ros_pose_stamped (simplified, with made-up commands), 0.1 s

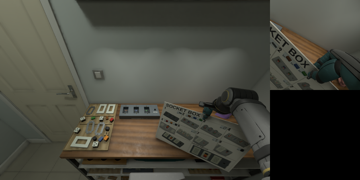R 332 -204 296, -8 5 -100, 87 -48 -9, 0, tips 13 34 104, 17 43 105, 5 44 105. Base. Camera 27 158 677, 82 0 -57, 0 -100 0
pose: {position: {x: 0.3325, y: -0.2040, z: 0.2956}, orientation: {x: -0.861, y: -0.507, z: 0.020, w: 0.039}}
gripper: {position: 0.0000}
thumb: {thumb_x: 0.0129, thumb_y: 0.0337, thumb_z: 0.1040}
index: {index_x: 0.0174, index_y: 0.0427, index_z: 0.1055}
middle: {middle_x: 0.0051, middle_y: 0.0437, middle_z: 0.1047}
base: {forward: 0.0000, left: 0.0000, turn_left: 0.000}

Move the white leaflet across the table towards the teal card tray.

pose: {position: {x: 0.3357, y: -0.2205, z: 0.2965}, orientation: {x: -0.909, y: -0.414, z: 0.016, w: 0.041}}
gripper: {position: 0.0004}
thumb: {thumb_x: 0.0199, thumb_y: 0.0647, thumb_z: 0.0860}
index: {index_x: 0.0158, index_y: 0.0218, index_z: 0.0940}
middle: {middle_x: 0.0044, middle_y: 0.0350, middle_z: 0.0999}
